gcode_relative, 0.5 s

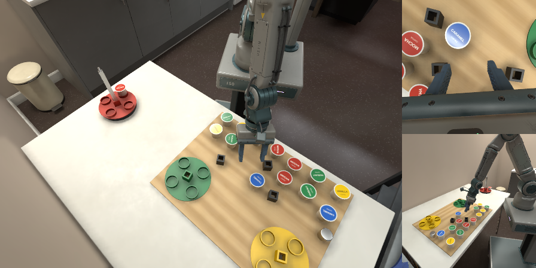R 508 66 90, 36 9 -93, 26 -97 1, 60. Base. Camera 862 5 743, -52 -16 -84, -26 97 -3

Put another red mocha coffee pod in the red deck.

G91 G1 X23.3 Y99.2 Z-1.4 A-0.1 B0.1 C5.6 S60.4
